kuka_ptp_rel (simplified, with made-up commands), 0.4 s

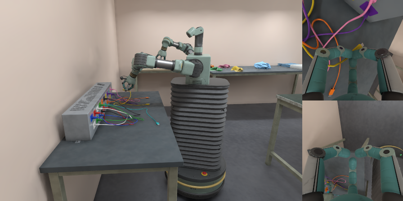R joints 144 72 -116 119 -124 117 24, 423 -412 267, 36 -13 -93, -87 31 -38, 13, tips 0 -14 132, 12 7 132, -13 8 133. L joints 103 24 -111 100 -131 69 53, 616 68 90, 51 -12 -85, 83 -19 53, 0, tips 0 5 131, 7 -3 132, -7 -3 131. Torso joints 278. Base. Camera 11 1543 487, 24 -92 -30, -97 -24 -2

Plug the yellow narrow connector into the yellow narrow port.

R: PTP_REL {A1 -0.05, A2 0.02, A3 -0.02, A4 -0.07, A5 0.00, A6 -0.06, A7 -0.04}
R: GRIP(12.7)
L: PTP_REL {A1 -1.51, A2 0.94, A3 -1.75, A4 -2.22, A5 -5.42, A6 6.01, A7 9.96}
L: GRIP(15.2)
